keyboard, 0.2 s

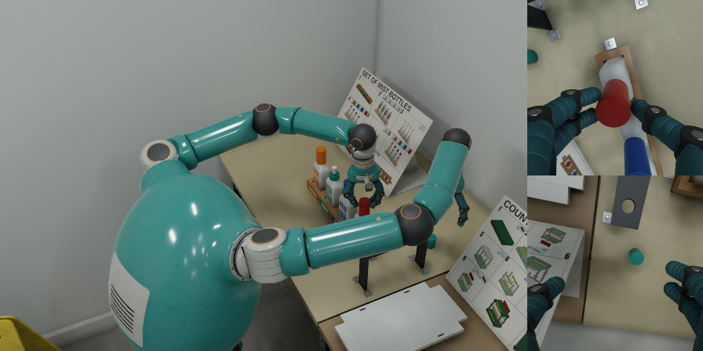R 417 1093 1144, 0 100 1, -58 -1 81, 99, tips 0 -60 146, 12 57 146, -12 57 147. L 208 1112 1217, 5 100 0, -100 5 -2, 30, tips 0 24 146, 12 -22 147, -12 -23 146. Base. Camera 2078, -5 63 77, 100 8 0

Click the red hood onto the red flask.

R> a1 f36 w26 i1 e9 x14 thumb 0 3 0 index 0 -7 0 middle 0 -7 0 L> a3 r20 w3 z17 thumb 0 7 0 index 0 -8 -1 middle 0 -7 0
